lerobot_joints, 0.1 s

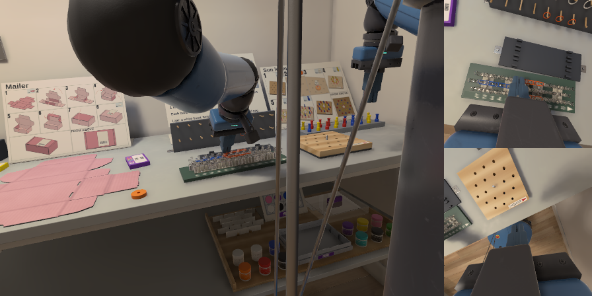R joints -5 -2 119 -1 -109 5, 434 -187 164, 14 0 -99, 0 -100 0, 2. L joints -17 -20 109 -23 -60 42, 422 192 63, 56 19 -81, 31 -95 0, 1. Torso joints 755. Base. Camera -223 172 250, 96 4 -28, 2 -100 -8
{"right_j1.pos": -5.2, "right_j2.pos": -2.0, "right_j3.pos": 118.7, "right_j4.pos": -0.9, "right_j5.pos": -108.6, "right_j6.pos": 4.6, "right_grip.pos": 2, "left_j1.pos": -16.8, "left_j2.pos": -20.2, "left_j3.pos": 109.1, "left_j4.pos": -23.3, "left_j5.pos": -60.0, "left_j6.pos": 41.6, "left_grip.pos": 1, "t1.pos": 755.1, "forward.pos": 0.0, "left.pos": 0.0, "turn_left.pos": 0.0}

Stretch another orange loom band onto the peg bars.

{"right_j1.pos": -5.2, "right_j2.pos": -2.1, "right_j3.pos": 118.6, "right_j4.pos": -0.9, "right_j5.pos": -108.6, "right_j6.pos": 4.6, "right_grip.pos": 6, "left_j1.pos": -17.2, "left_j2.pos": -19.9, "left_j3.pos": 108.9, "left_j4.pos": -23.3, "left_j5.pos": -60.5, "left_j6.pos": 42.0, "left_grip.pos": 5, "t1.pos": 755.2, "forward.pos": 0.0, "left.pos": 0.0, "turn_left.pos": 0.0}
